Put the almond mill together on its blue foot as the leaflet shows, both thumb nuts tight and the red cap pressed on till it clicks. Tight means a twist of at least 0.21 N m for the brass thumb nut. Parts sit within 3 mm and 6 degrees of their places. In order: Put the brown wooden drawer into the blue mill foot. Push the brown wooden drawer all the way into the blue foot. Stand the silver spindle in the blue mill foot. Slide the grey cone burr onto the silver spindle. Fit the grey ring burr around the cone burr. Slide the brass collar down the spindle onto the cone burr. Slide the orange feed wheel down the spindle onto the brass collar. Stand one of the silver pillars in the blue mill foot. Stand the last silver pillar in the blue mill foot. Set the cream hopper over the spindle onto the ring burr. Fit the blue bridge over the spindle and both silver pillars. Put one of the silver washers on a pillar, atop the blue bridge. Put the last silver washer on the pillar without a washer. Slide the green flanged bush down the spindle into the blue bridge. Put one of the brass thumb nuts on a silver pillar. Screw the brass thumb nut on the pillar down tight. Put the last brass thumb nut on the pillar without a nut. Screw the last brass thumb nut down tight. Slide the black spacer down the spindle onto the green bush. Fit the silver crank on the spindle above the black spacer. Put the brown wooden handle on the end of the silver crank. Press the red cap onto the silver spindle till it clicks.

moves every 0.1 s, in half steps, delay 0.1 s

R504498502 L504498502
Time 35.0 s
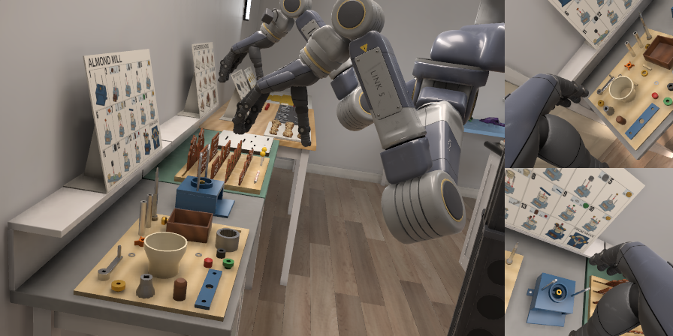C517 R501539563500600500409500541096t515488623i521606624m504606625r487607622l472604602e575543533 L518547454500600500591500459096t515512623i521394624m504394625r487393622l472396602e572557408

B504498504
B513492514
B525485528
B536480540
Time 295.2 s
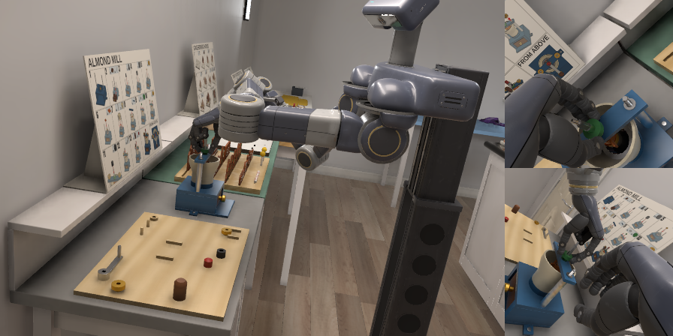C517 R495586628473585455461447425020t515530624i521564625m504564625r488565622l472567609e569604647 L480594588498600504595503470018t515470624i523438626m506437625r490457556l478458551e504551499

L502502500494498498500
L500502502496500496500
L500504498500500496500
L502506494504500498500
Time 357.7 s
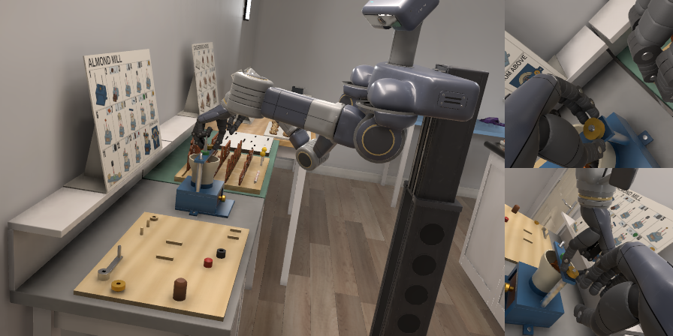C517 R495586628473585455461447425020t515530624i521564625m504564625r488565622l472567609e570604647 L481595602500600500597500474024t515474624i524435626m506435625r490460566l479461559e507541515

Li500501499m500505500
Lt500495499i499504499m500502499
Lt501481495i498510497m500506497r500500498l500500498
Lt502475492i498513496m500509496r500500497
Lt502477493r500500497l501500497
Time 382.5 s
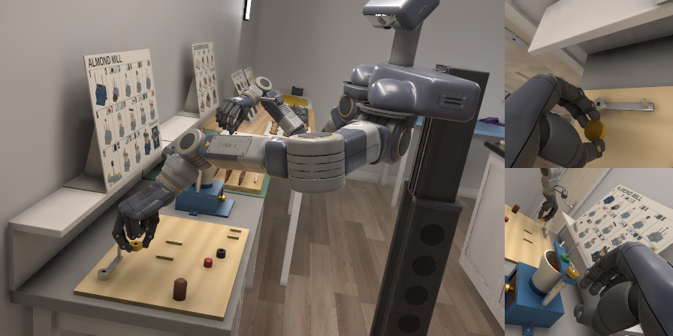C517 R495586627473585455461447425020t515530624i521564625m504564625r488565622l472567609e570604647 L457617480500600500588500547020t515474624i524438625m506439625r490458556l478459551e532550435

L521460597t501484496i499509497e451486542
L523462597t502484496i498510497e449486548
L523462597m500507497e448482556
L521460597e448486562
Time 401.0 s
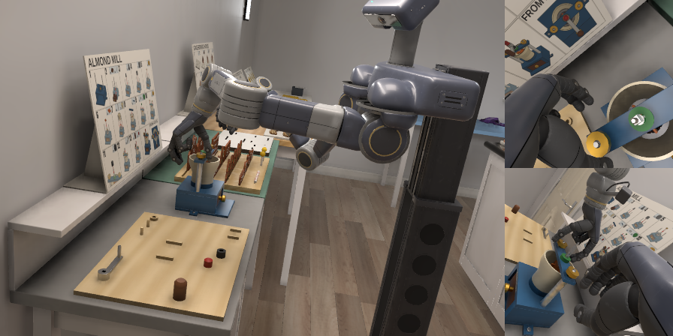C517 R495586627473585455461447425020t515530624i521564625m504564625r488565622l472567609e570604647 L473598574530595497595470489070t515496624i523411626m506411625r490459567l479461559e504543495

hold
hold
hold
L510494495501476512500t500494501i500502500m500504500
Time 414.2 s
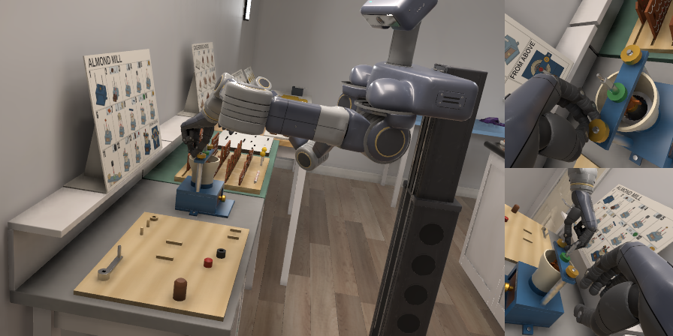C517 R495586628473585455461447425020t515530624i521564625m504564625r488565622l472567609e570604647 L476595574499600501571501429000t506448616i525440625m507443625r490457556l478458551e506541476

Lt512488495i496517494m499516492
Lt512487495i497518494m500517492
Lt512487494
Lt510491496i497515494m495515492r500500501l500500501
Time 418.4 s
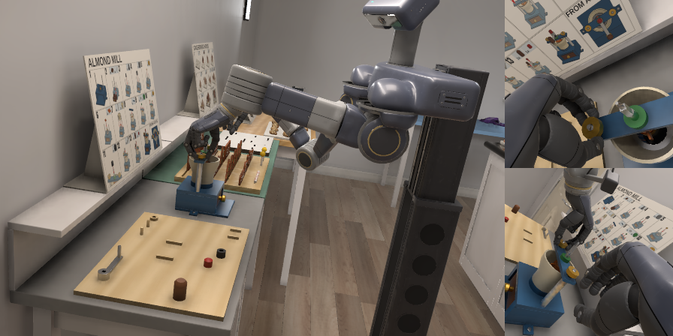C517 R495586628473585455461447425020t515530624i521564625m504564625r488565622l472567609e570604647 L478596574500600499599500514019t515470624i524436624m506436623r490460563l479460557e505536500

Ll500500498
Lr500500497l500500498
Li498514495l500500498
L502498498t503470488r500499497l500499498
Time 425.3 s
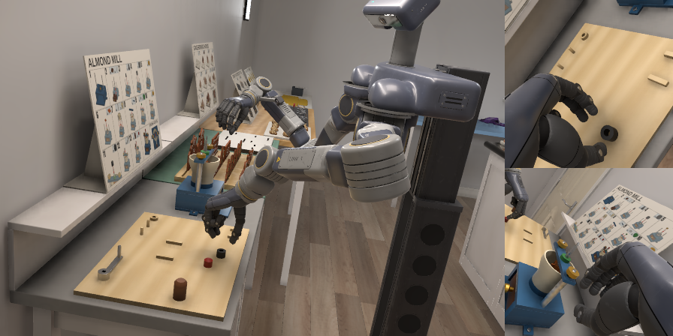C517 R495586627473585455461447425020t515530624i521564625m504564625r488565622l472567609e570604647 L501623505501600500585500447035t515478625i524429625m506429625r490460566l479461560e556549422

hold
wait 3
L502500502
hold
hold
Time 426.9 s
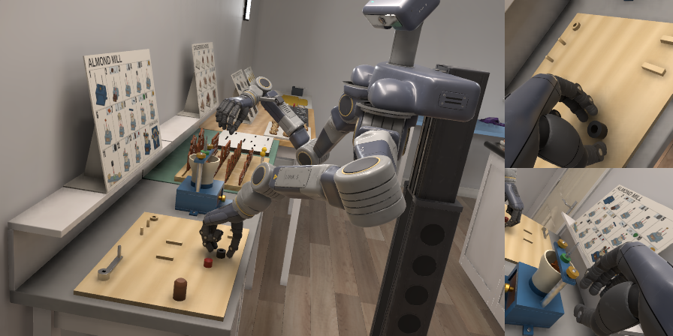C517 R495586627473585455461447425020t515530624i521564625m504564625r488565622l472567609e570604647 L501633505500600500585500447034t515478625i524429625m506429625r490460566l479461560e556559423

hold
hold
Lt500495500i500503500m500504500
Li500504500m500505500
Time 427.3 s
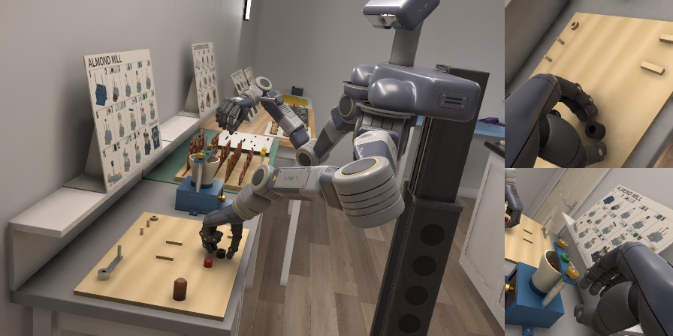C517 R495586627473585455461447425020t515530624i521564625m504564625r488565622l472567609e570604647 L501633505500600500585500447032t515477625i524429625m506430625r490460566l479461560e556559423

Lt500495500i500504500m500505500
Lt500495500i500504500m500505500
Lt500495500i500504500m500505500
Lt500495500i500504500m500505500
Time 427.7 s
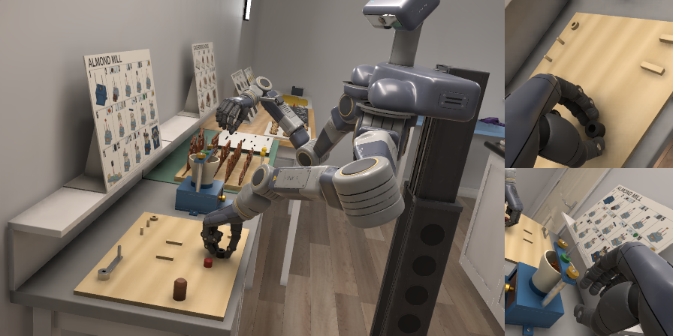C517 R495586627473585455461447425020t515530624i521564625m504564625r488565622l472567609e570604647 L501633505500600500585500447021t515471625i524434625m506436625r490460566l479461560e556559423

Lt500495500i500504500m500505500
Lt500500499i500504500m500501500
L502500498t500495499i500501500m500502499
Lt501490497i499502499m500503498r500499498l500500498
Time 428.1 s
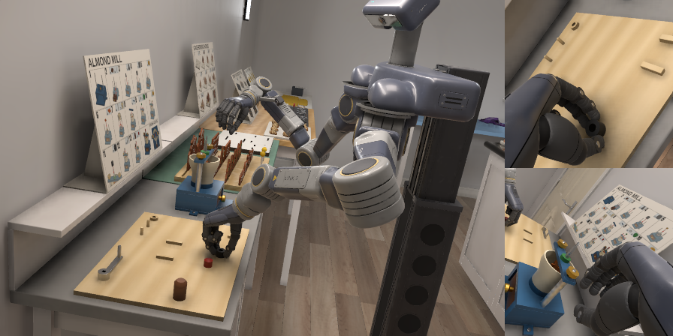C517 R495586627473585455461447425020t515530624i521564625m504564625r488565622l472567609e570604647 L501633505500600500585500447017t515470625i524438626m506439626r490460566l479461560e556559423

Lt501488497i499502499m500504498r500500497
Lt501491498r500500497l501500497
Lt500493498r500500497
Lr500500497l501499497
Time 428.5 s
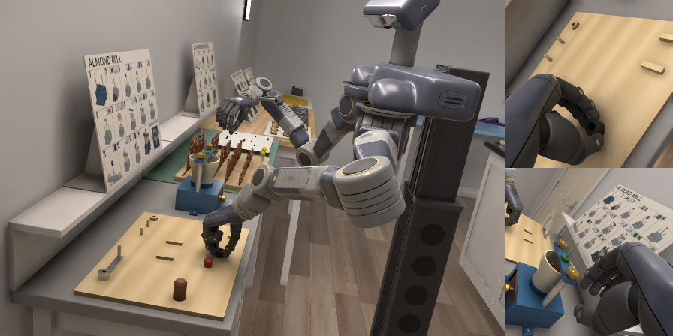C517 R495586627473585455461447425020t515530624i521564625m504564625r488565622l472567609e570604647 L501633505500600500585500447015t515467624i524436625m506439625r490460563l479461557e556559423

Li499504499r500500497
L502496500
L502474500t500492498r500499497l500500498
L500450506l500500498
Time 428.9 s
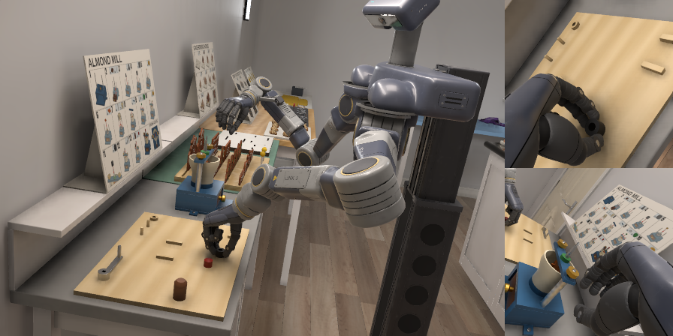C517 R495586627473585455461447425020t515530624i521564625m504564625r488565622l472567609e570604647 L501631505500600500585500447015t515468624i523437625m506439625r490460560l479460554e556557423

L496442528t501491497r500499497l500500498
L488442551l500499498e439476520
L483442569m500505498r500499499e416480536
L480442580l500499499e407484547
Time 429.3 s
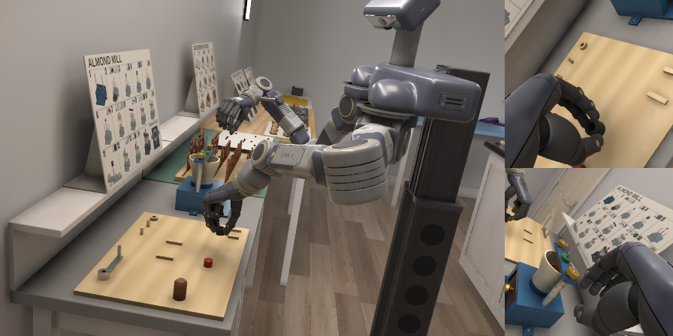C517 R495586627473585455461447425020t515530624i521564625m504564625r488565622l472567609e570604647 L498618515500600500585500447015t515467624i523436625m506439625r490459557l478459551e545551427

Re502498498 L480442584r499499499e406482557
L480444584r499499499e411480569
L480444584500500502500e419474572
L480444586e426474580
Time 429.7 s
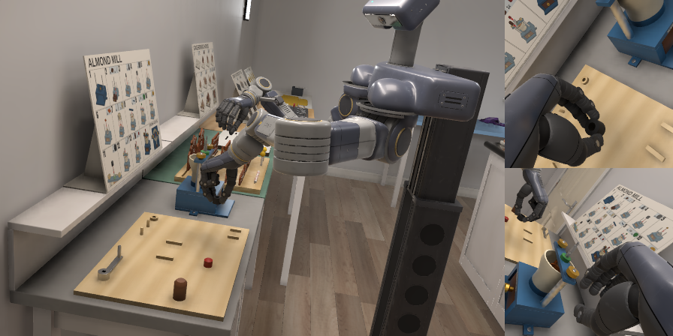C517 R495586627473585455461447425020t515530624i521564625m504564625r488565622l472567609e570604647 L493606533500600500585500447015t515467624i523436625m506439625r490458556l478459551e525546441

L480446586t500491498i500505499r500499500e434474583
L480446586e444472580
L480446584t500490497i499505498e452474586
L478446584t501490497e460474585
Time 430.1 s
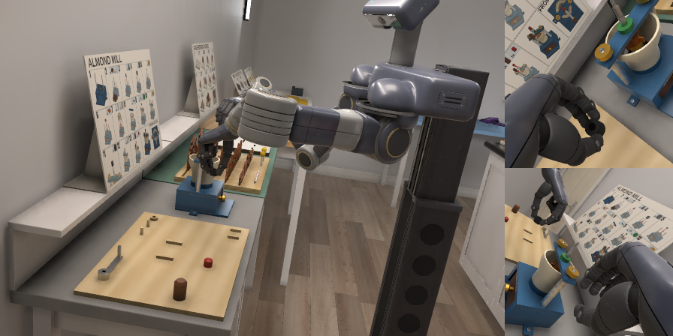C517 R495586627473585455461447425020t515530624i521564625m504564625r488565622l472567609e570604647 L489594553500600500585500447015t515467624i524437625m506439625r490457556l478459551e513539459

L478444584e468472583
L480444584e474476586
L480446584e480476588
L480448582
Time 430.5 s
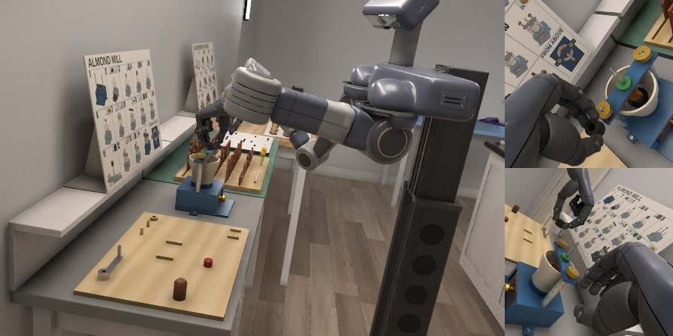C517 R495586628473585455461447425020t515530624i521564625m504564625r488565622l472567609e570604647 L484582572500600499585500447015t515467624i523437625m506439625r490457556l478459551e507533479

L481456576
L485470565
L489498545
L496520522
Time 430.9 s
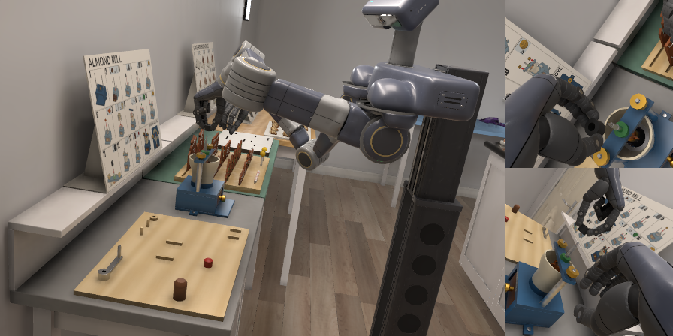C517 R495586628473585455461447425020t515530624i521564625m504564625r488565622l472567609e570604647 L480576587500600499585500447015t515467624i523437625m506439625r490457556l478459551e506532494

L498520506
hold
hold
hold
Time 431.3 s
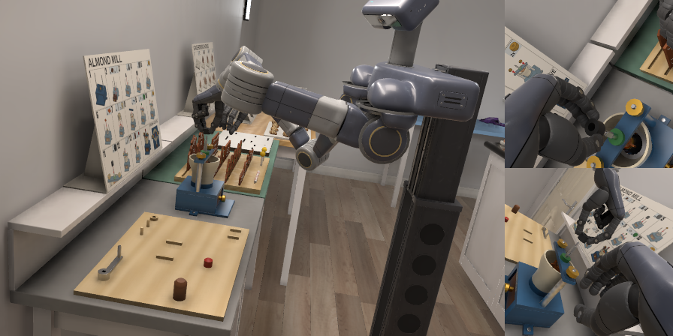C517 R495586627473585455461447425020t515530624i521564625m504564625r488565622l472567609e570604647 L480579588499600500585500447015t515467624i523437625m506439625r490457556l478459551e505534495

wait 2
L502498496
hold
L504498496
Li500505499m499506497
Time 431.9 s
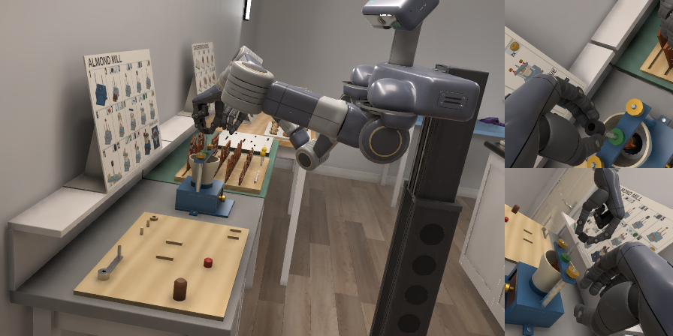C517 R495586628473585455461447425020t515530624i521564625m504564625r488565622l472567609e570604647 L480579588499600500585501447015t515467624i523437625m506439625r490457556l478459551e505534494

hold
hold
L502504498500500502500e500498502
L504512498500500504500e500498500
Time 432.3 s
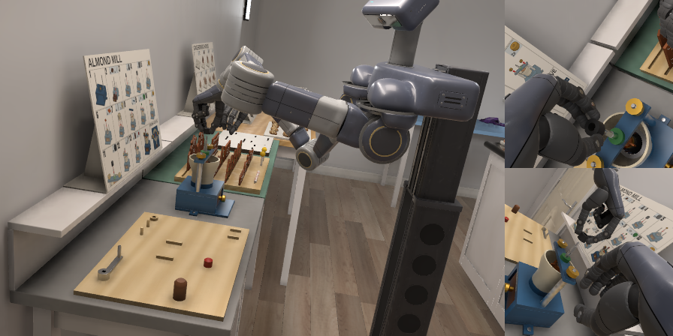C517 R495586628473585455461447425020t515530624i521564625m504564625r488565622l472567609e570604647 L480579588499600500585501447014t515467624i524437625m505439625r490457556l478459551e505533494

L504518496
L502520496
L500520498500500498500
L500520500498500496500
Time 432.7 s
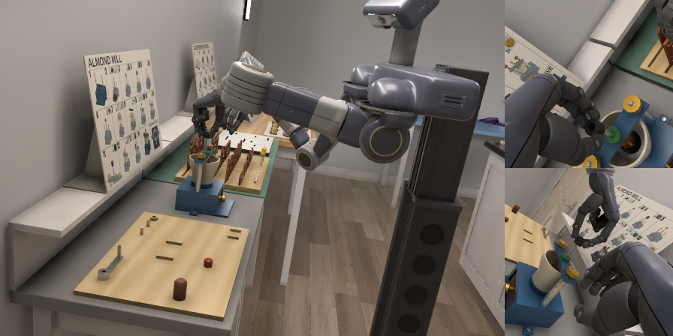C517 R495586628473585455461447425020t515530624i521564625m504564625r488565622l472567609e570604647 L480583588498600500585502447014t515467624i524437625m505439625r490457556l478459551e505535494

L500520500496500494500
L500518500496500494500t502490497m501504498
L500512498498500496500
L500506498t501493499i499503499m500503500
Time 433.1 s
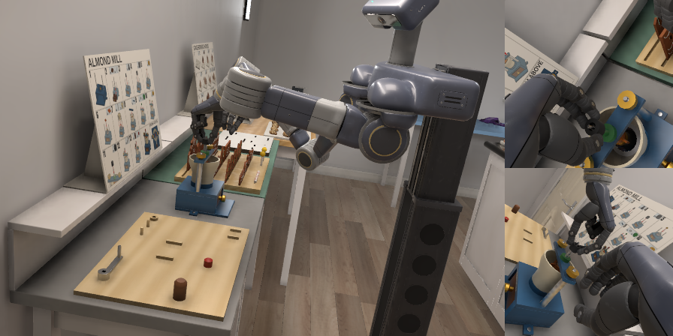C517 R495586628473585455461447425020t515530624i521564625m504564625r488565622l472567609e570604647 L480588588502600497585497447014t516467624i524437625m506439624r490457556l478459551e504537496

L502504496
L506504496502500504500t500493498m500503499
L506504496505500508500
L504502496505500508500
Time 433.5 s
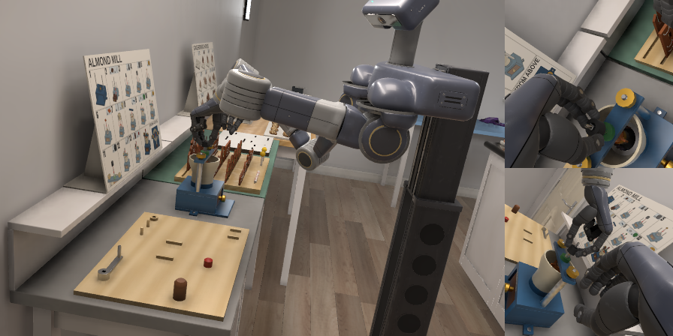C517 R495586628473585455461447425020t515530624i521564625m504564625r488565622l472567609e570604647 L480589588500600498585499447015t516468625i524437625m506439625r490457556l478459551e504538495

L504502496
L504500498502500502500
Le502492498
hold
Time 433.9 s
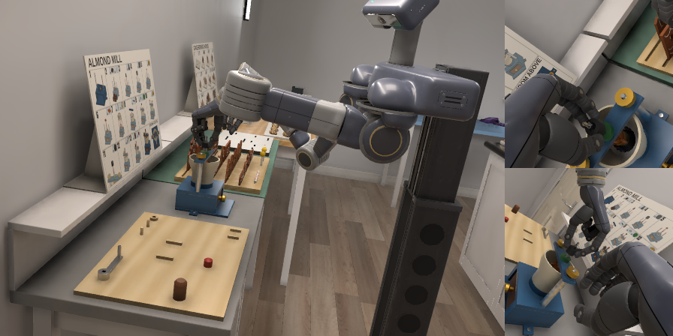C517 R495586628473585455461447425020t515530624i521564625m504564625r488565622l472567609e570604647 L480589588498600500585502447015t516468624i524437625m506439625r490457556l478459551e504537494

hold
L502506498
L502512498
L502514498
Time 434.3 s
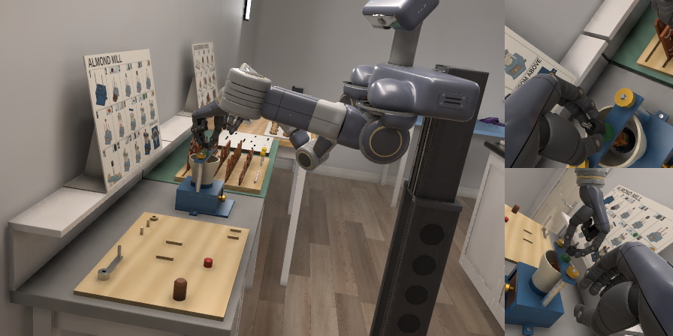C517 R495586628473585455461447425020t515530624i521564625m504564625r488565622l472567609e570604647 L480591588497600500585502447015t516468624i524437625m506439625r490457556l478459551e504538494

L502512498
hold
hold
hold
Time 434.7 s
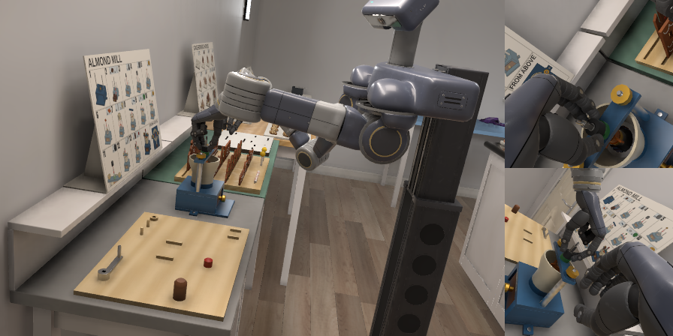C517 R495586628473585455461447425020t515530624i521564625m504564625r488565622l472567609e570604647 L480593588497600500585502447015t516468624i524437625m506439625r490457556l478459551e504539494

Lt500497499i500502499m500502499
Lt500501500i500501500m500501500
Lt500501500i500498500m500498500
Lt500502500i500497500m500497500
Lt500503500i500496500m500496500
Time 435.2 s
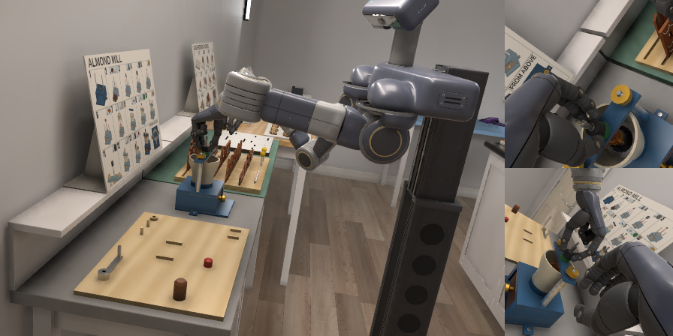C517 R495586628473585455461447425020t515530624i521564625m504564625r488565622l472567609e570604647 L480593588497600500585502447018t515469624i524436625m506438625r490457556l478459551e504539494

Lt500506500i500494500m500493500r500501502l500501501
Li500497500r500500504l501503503
Lt500504500r500501504l501502505
Lr500503504
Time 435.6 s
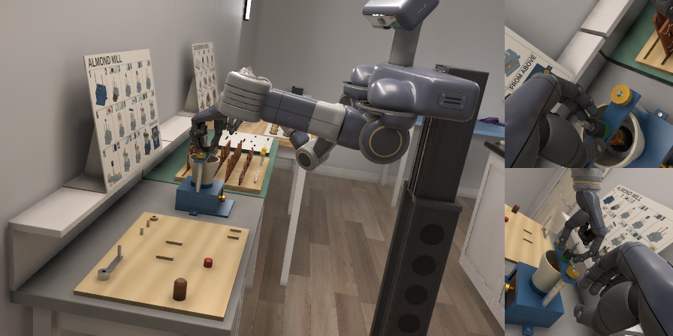C517 R495586628473585455461447425020t515530624i521564625m504564625r488565622l472567609e570604647 L480593588497600500585502447030t515475624i524430625m506431625r490458559l479461553e504539494

Lr500502504l500500502
Lr500501505l500500502
hold
Ll500500502
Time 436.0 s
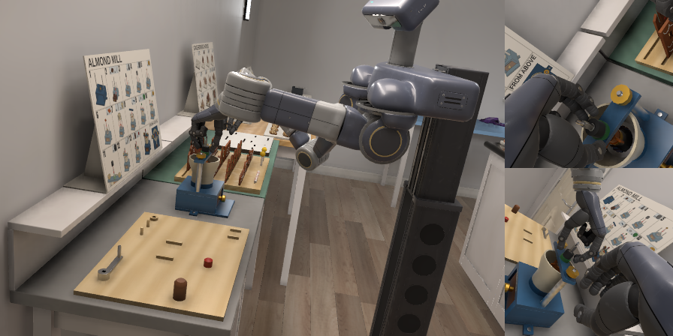C517 R495586628473585455461447425020t515530624i521564625m504564625r488565622l472567609e570604647 L480593588497600500585502447031t515476624i524431625m506430625r490460565l478461557e504539494

hold
Ll501500502
L502486496t500502500i500498500m500498500
L502466496
L502454494500498500500
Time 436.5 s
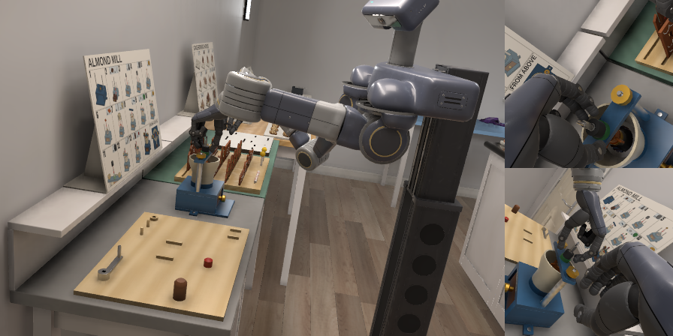C517 R495586628473585455461447425020t515530624i521564625m504564625r488565622l472567609e570604647 L480591588497600500585502447033t515477624i524430625m506429625r490460566l479461559e504538494

L499452486500496500500
L494470466500490500500e505480480
L486500441500482500500e503492464
L478522419500476500500e504504448
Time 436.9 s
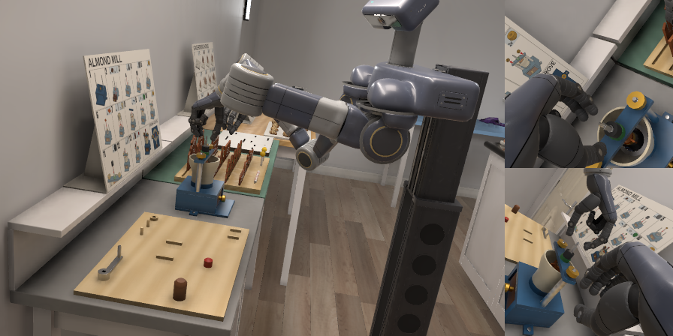C517 R495586628473585455461447425020t515530624i521564625m504564625r488565622l472567609e570604647 L478583583497600500588502452035t515478624i524429625m506428625r490460566l479461559e505534489

L475530408500472498500e506510441
L473532404500470498500e510508439
L473532404500470500500e512510441
L473530404500472500500e514512443
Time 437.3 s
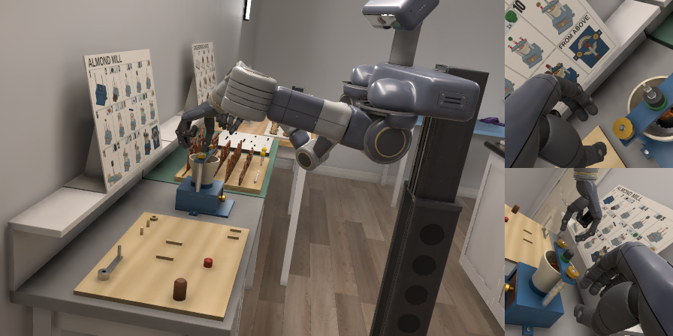C517 R495586627473585455461447425020t515530624i521564625m504564625r488565622l472567609e570604647 L472590563498600499596501473035t515478624i524429625m506428625r490460566l479461559e507536475

L475530406500472500500e516510447
L475532404500470500500e518512449
L473532404500470500500e520514448
L473532404500470498500e521514452
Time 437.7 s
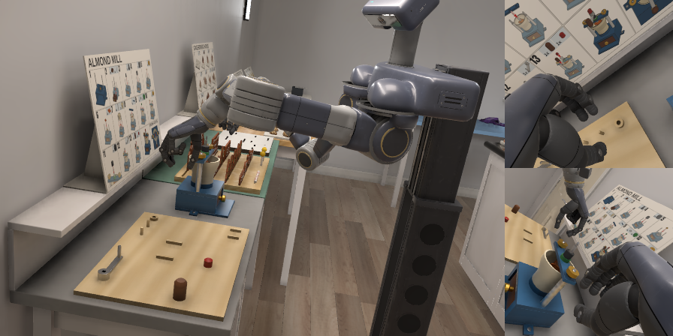C517 R495586628473585455461447425020t515530624i521564625m504564625r488565622l472567609e570604647 L466597542498600500600502495035t515478624i524429625m506428625r490460566l479461559e512538462

L475530404500470498500e521512458
L473530404498470500500e523514456
L473530406500470500500e521518462
L473532406500470500500e523516462
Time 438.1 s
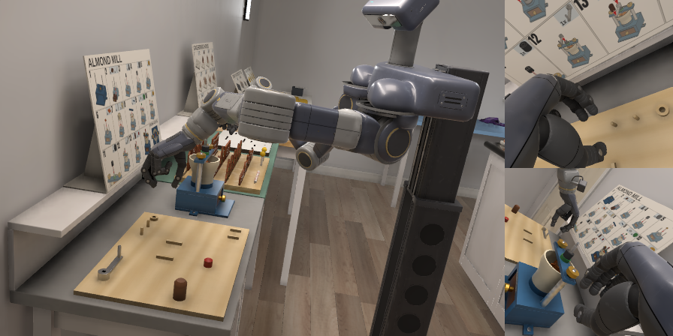C517 R495586627473585455461447425020t515530624i521564625m504564625r488565622l472567609e570604647 L459604521500600499598501517035t515478624i524429625m506428625r490460566l479461559e517542452

L473532404500470500500e522514468
L473530404500470500500e518516475
L473530406500470500500e518520475
L475532406500470500500e517522479
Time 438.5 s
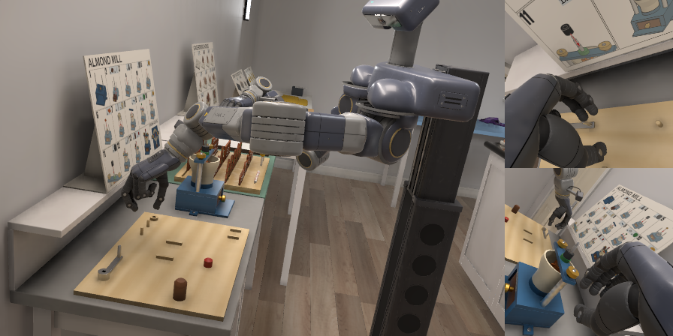C517 R495586627473585455461447425020t515530624i521564625m504564625r488565622l472567609e570604647 L452611500500600500592500540035t515478624i524429625m506428625r490460566l479461559e521545445

L475532406500470500500e515516483
L473530406500472502500
L473528406498472502500
L478526415498474500500e502516496
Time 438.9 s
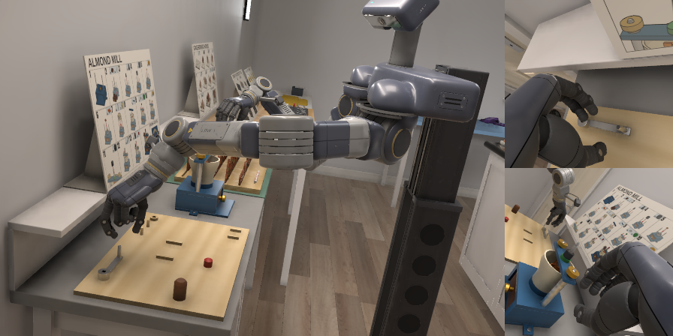C517 R495586627473585455461447425020t515530624i521564625m504564625r488565622l472567609e570604647 L446619479500600500581500559035t515478624i524429625m506428625r490460566l479461559e525550442

L483522433500478500500
L489512459500486500500
L497504482500494500500
hold
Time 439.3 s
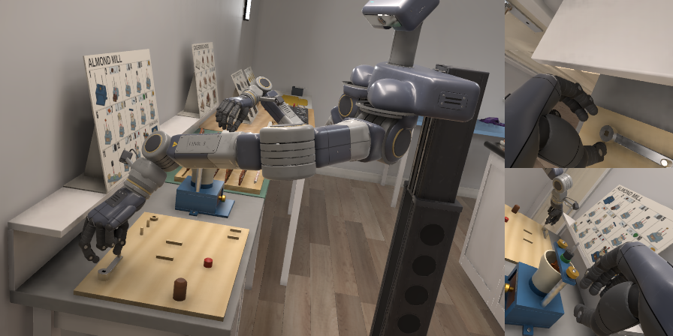C517 R495586627473585455461447425020t515530624i521564625m504564625r488565622l472567609e570604647 L442623467501600500572499570035t515478624i524429625m506428625r490460566l479461559e525552441

hold
hold
hold
L502498502
L502498504
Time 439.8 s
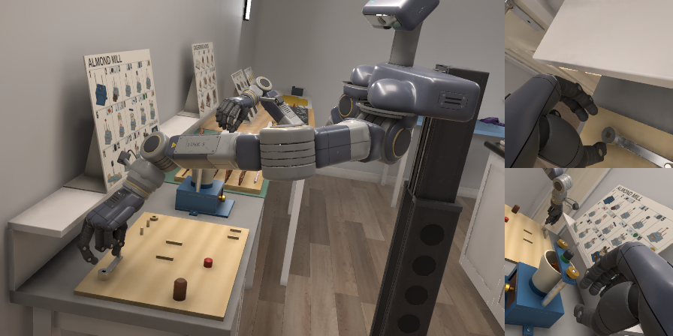C517 R495586627473585455461447425020t515530624i521564625m504564625r488565622l472567609e570604647 L442623467501600500572500570035t515478624i524429625m506428625r490460566l479461559e525552441

hold
hold
hold
L504516500500500502500
L504534498500502502500
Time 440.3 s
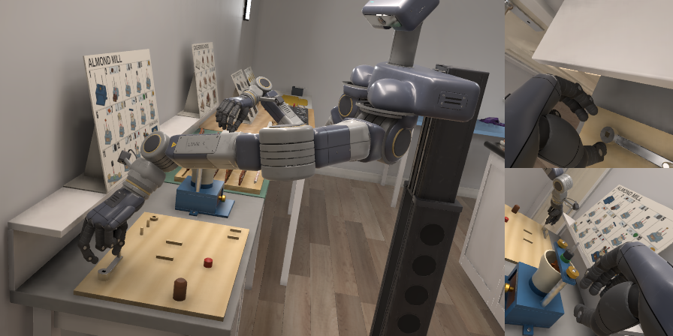C517 R495586627473585455461447425020t515530624i521564625m504564625r488565622l472567609e570604647 L442623467500600500572500570035t515478624i524429625m506428625r490460566l479461559e525553442

L504536498
L502530498
L502524500e494510506
L502522500e494504506
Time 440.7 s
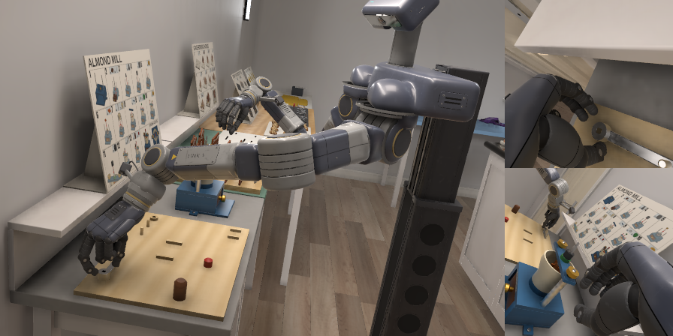C517 R495586627473585455461447425020t515530624i521564625m504564625r488565622l472567609e570604647 L442630467500600500572500569035t515478624i524429625m506428625r490460566l479461559e525556442

L502510500e496504504
L502502500
hold
hold
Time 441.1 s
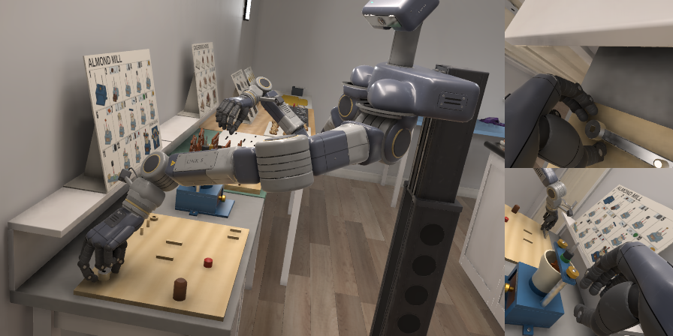C517 R495586627473585455461447425020t515530624i521564625m504564625r488565622l472567609e570604647 L442633467500600500572500569035t515478624i524429625m506428625r490460566l479461559e524557442

Lt500495500i500503500m500504500
Lt500494500i500504500m500505500
Lm500505500
Lt500495500i500504500m500505500
Lt500496500i500504500m500505500
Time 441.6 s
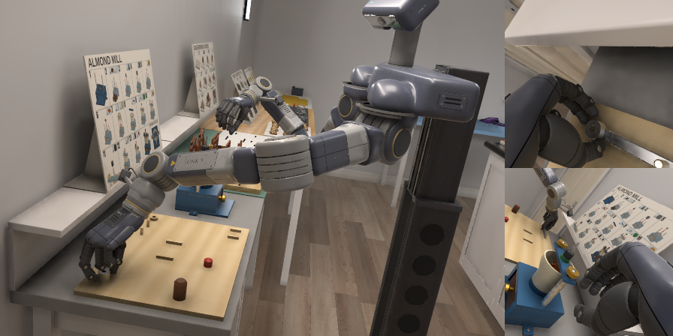C517 R495586627473585455461447425020t515530624i521564625m504564625r488565622l472567609e570604647 L442633467500600500572500569025t515473624i524432625m506433625r490460566l479461559e524557442

Lt500496500i500504500m500505500
Lt500501500i499504500m500505500
Li499504501m500500499
Li500505500m500499499
